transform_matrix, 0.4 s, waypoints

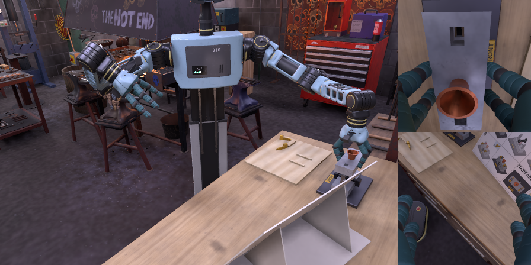R 550 -208 388, 7 73 -68, 100 -2 9, 112, tips 19 -66 131, 19 66 131, -19 66 131, -19 -66 131. L 547 464 127, 1 2 -100, -73 -69 -2, 52, tips 19 28 132, 19 -41 132, -19 -40 132, -19 29 132. Base. Camera 1398 -96 705, -89 3 -45, 6 100 -5
right matrix: -0.047 0.996 0.075 0.550 0.683 -0.023 0.730 -0.208 0.729 0.085 -0.680 0.388; gripper: 0.112; thumb: 0.019 -0.066 0.131; index: 0.019 0.066 0.131; middle: -0.019 0.066 0.131; ring: -0.019 -0.066 0.131
left matrix: 0.687 -0.727 0.005 0.547 -0.727 -0.687 0.019 0.464 -0.010 -0.017 -1.000 0.127; gripper: 0.052; thumb: 0.019 0.028 0.132; index: 0.019 -0.041 0.132; middle: -0.019 -0.040 0.132; ring: -0.019 0.029 0.132
base: 0.000 0.000 0.000

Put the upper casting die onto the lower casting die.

right matrix: -0.048 0.996 0.076 0.549 0.682 -0.023 0.731 -0.209 0.729 0.087 -0.679 0.388
left matrix: 0.687 -0.727 0.010 0.549 -0.727 -0.687 0.023 0.463 -0.010 -0.023 -1.000 0.101; gripper: 0.037; thumb: 0.019 0.011 0.128; index: 0.019 -0.022 0.131; middle: -0.019 -0.023 0.130; ring: -0.019 0.018 0.130
